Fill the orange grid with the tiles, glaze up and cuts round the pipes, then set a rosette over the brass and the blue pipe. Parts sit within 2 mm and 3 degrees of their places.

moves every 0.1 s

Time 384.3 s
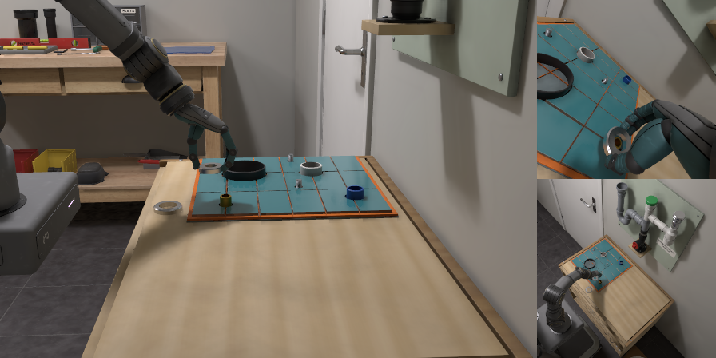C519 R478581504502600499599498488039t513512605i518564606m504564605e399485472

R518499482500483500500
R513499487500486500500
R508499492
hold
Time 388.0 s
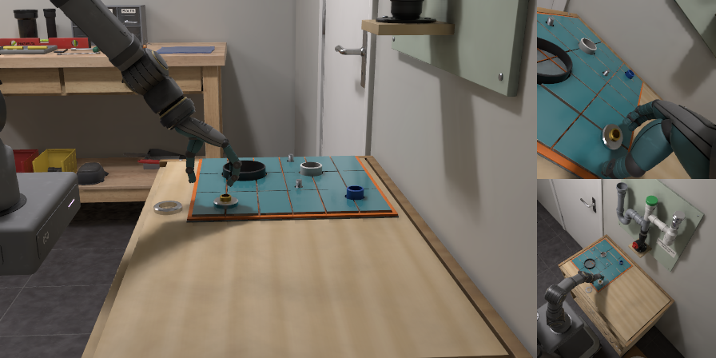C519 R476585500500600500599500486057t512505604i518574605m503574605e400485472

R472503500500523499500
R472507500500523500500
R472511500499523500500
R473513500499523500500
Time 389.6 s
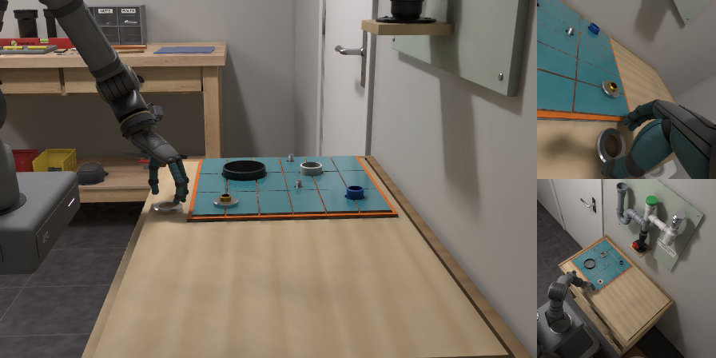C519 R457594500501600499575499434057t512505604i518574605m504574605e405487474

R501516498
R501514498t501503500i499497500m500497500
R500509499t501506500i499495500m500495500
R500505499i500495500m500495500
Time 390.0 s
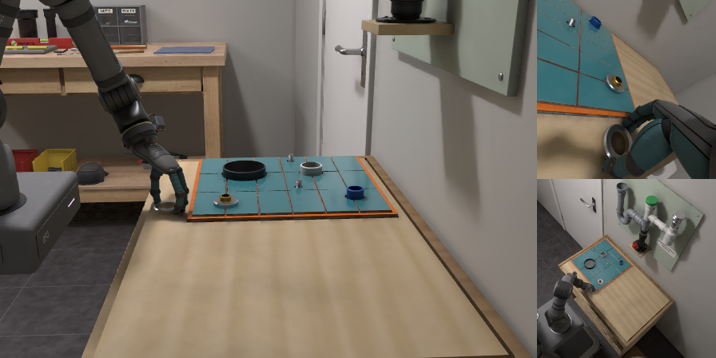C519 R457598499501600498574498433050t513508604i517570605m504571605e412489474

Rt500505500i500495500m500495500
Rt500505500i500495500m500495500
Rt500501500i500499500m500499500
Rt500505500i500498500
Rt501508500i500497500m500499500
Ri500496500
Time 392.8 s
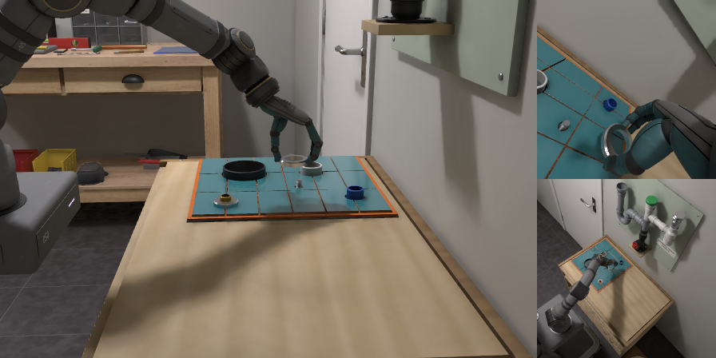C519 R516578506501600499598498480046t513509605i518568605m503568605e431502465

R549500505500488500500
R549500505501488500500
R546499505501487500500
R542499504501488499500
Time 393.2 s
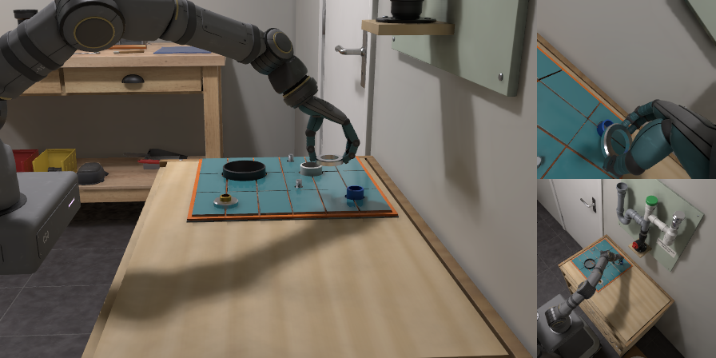C519 R532578508501600499600499494046t513509605i518568605m503568605e440515466

R534499504500489499500t500508499
R526500502500491499500
R517500501
hold
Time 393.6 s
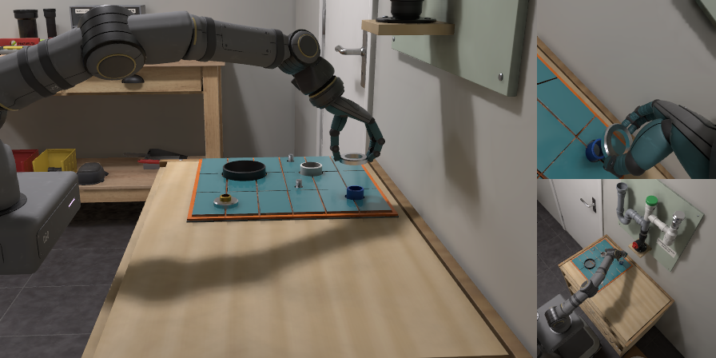C519 R542578509501600500600499505046t513509604i518568605m503568605e445525470

hold
hold
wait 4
R499499499
hold
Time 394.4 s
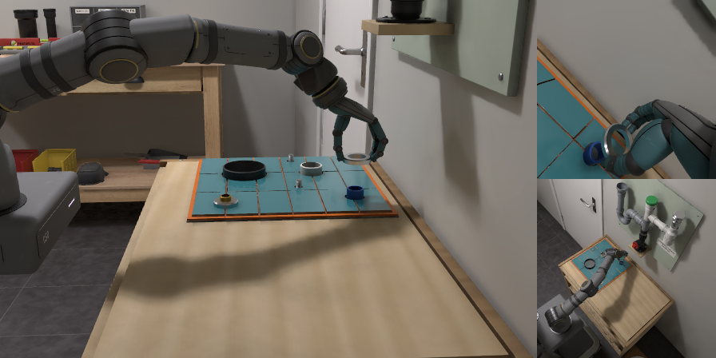C519 R543578509502600500600498505046t513509604i518568605m503568605e446525470

hold
hold
R500515500500499501500
R501530499499498502500
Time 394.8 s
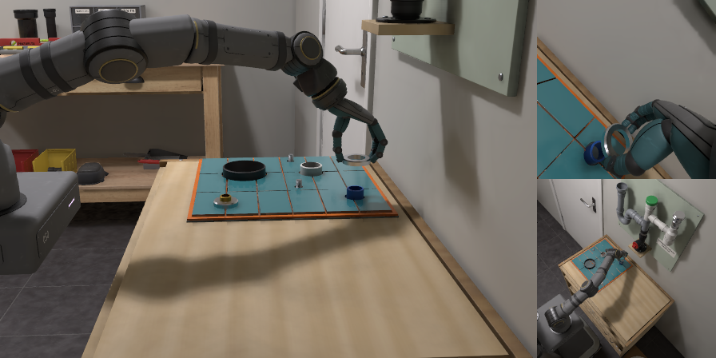C519 R543580509501600500600499506046t513509604i518568605m503568605e446525470

R501536499
R501531499
R500520500
R499513500
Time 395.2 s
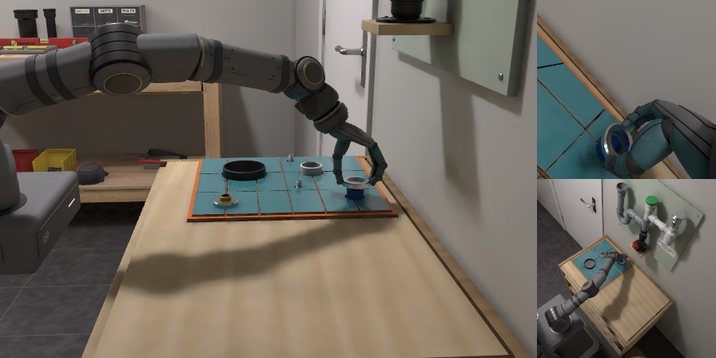C519 R543590509500600499600500507046t513509604i518568605m503568605e447530470

R499509500
R500508499
R500509499
R500510499
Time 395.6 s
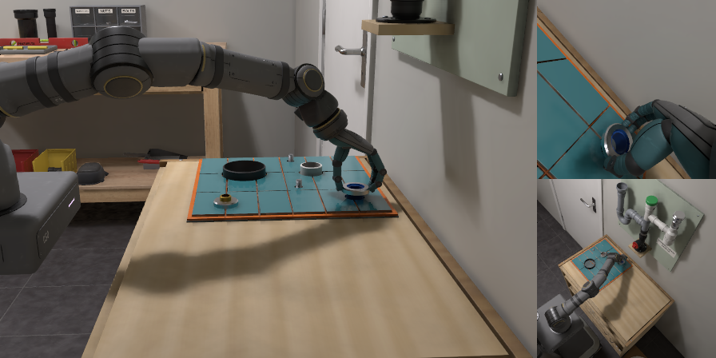C519 R543593509500600499600500507046t513509604i518568605m503568605e448531470

R500510500
R500508500t500506500i499496500m500498500
Rt500502500i500499500m500499500
Rt500499500i500501500m500501500
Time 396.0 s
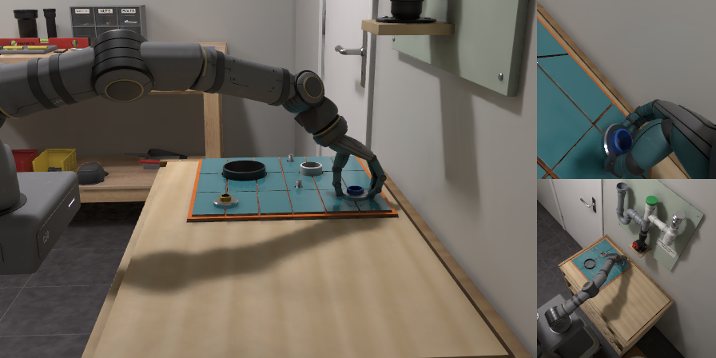C519 R543595509500600499600500507048t513508604i518569605m503568605e448533471

Rt500499500
Rt500498500i500502500m500502500
Rt500498500i500503500m500503500
Rt500497500i500504500m500505500
Rm500505500
Rm500504500
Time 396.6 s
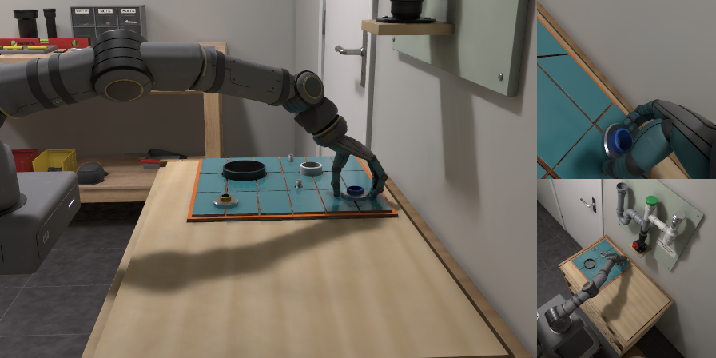C519 R543595509500600499600500507056t513505604i518573605m503573605e448533471

Rm500503500
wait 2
R500487499
R498475499t500497500i500503500m500504501
R491465499500499500500t500492500i500509500m500508500
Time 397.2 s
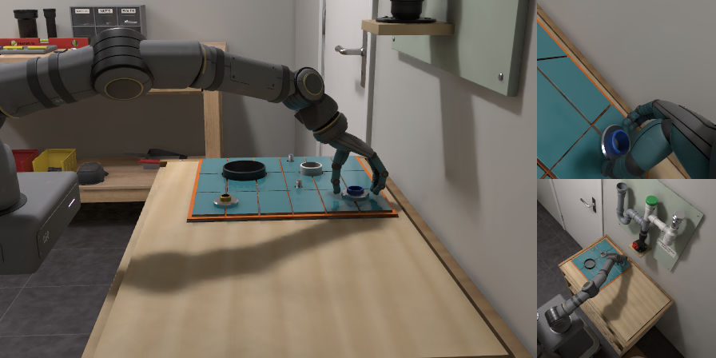C519 R543593509500600499600500507058t513504604i518574605m503576605e448531470

R482464499t500487499i500513500m500512500
R471465499t500488499i500512499m500511500
R461466498
R453467497
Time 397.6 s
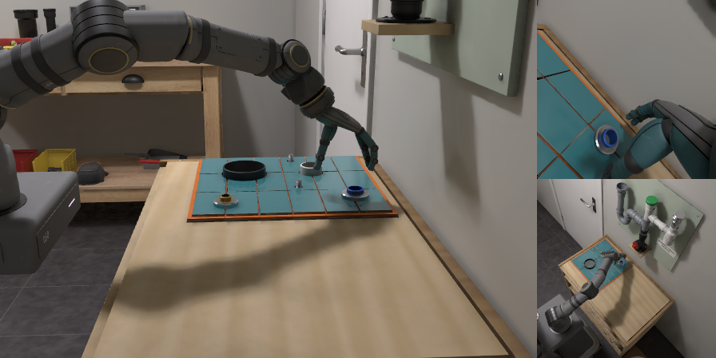C519 R535581509500600499600500508081t513490603i518588604m503589605e443519465

R447468496
R444470496
R442472496
R442474496
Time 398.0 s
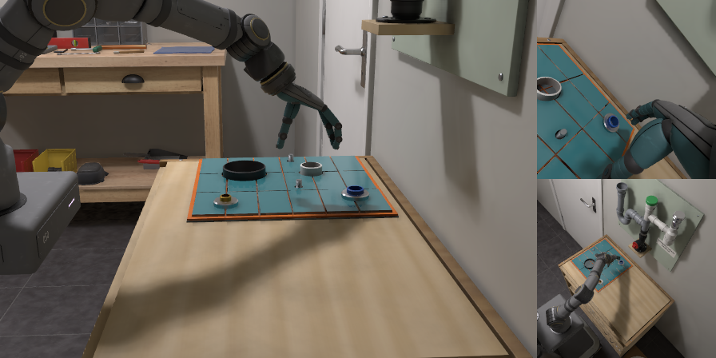C519 R518571507501600499600499508081t513490603i518589604m503589605e430503459

R442475496500499501500
R445477497
R448479497
R453482498
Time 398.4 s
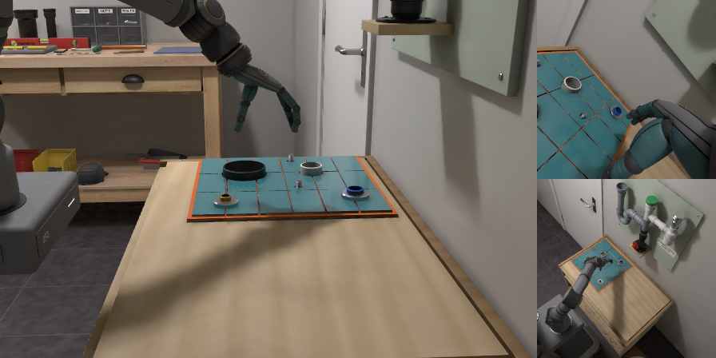C519 R499563506501600499600499509081t513490603i518589604m503589605e413491458

R458484497
R465487498
R472490498
R480494499
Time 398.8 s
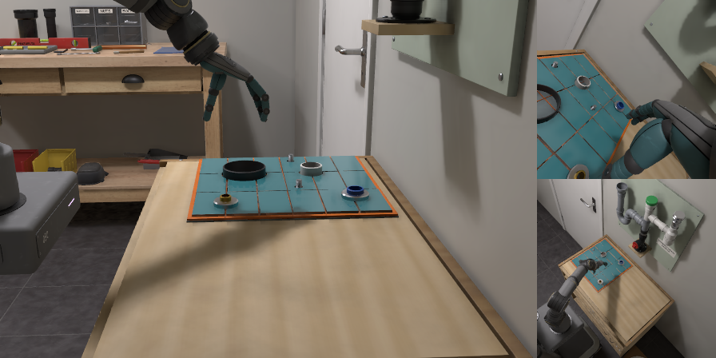C519 R487558505501600499600499509081t513490603i518589604m503589605e398485461

R486496499
R493497499e494500495
hold
hold
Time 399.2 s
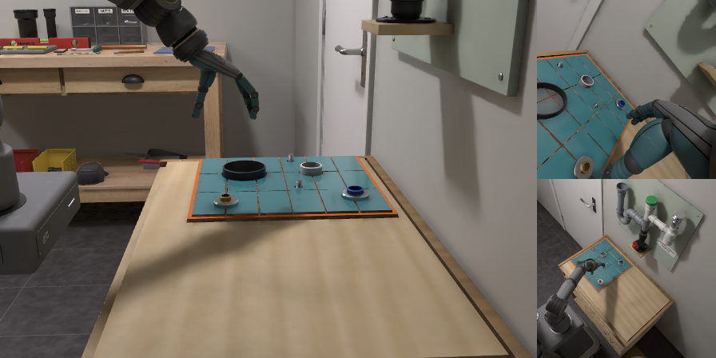C519 R483557505500600499600500509081t513490603i518589604m503589605e395485459

hold
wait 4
R501500500
hold
hold
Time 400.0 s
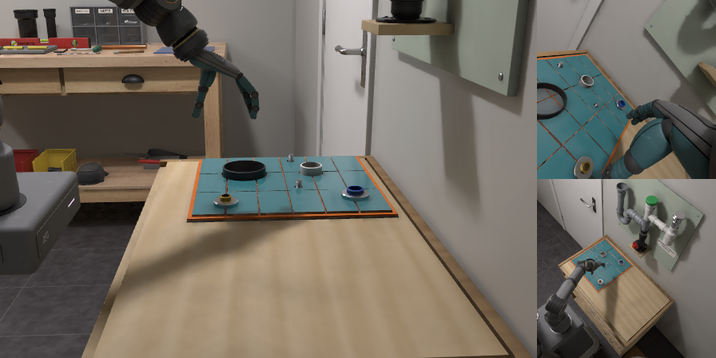C519 R483557505500600499600500509081t513490603i518589604m503589605e395485460

hold
hold
hold
hold
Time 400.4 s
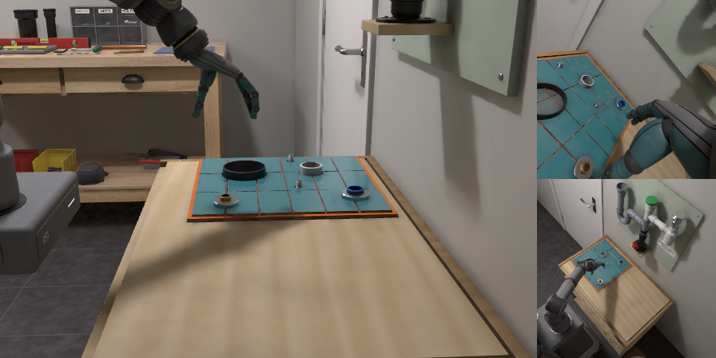C519 R483557505500600499600500509081t513490603i518589604m503589605e395485460

hold
hold
hold
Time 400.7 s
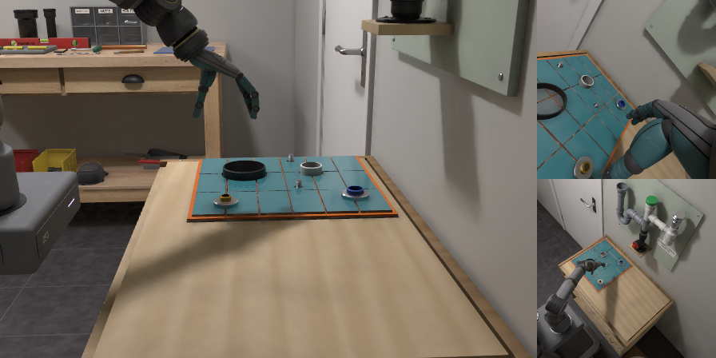C519 R483557505500600499600500509081t513490603i518589604m503589605e395485460

hold
hold
hold
hold
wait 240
done
